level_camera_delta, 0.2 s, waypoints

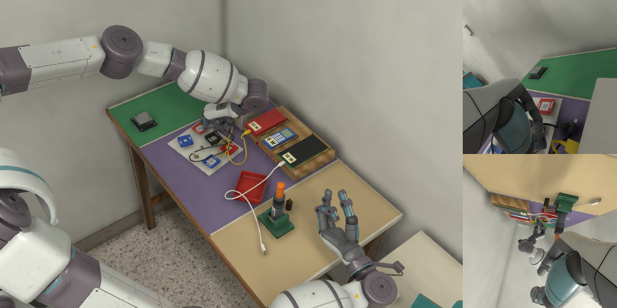R 274 981 756, -11 -69 71, -58 63 52, 12, tips 21 35 153, 23 81 155, 9 55 93. L -47 1200 1222, -8 99 11, 99 9 -9, 0, tips 24 -48 133, 28 -65 136, 9 -54 85. Base. Camera 1234, 1 74 68, 100 -1 0

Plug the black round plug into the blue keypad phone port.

R500500500500500499501t500500500i500501500m500501499 L493498509500501500500t500497499i501504498m500500501 B500500500
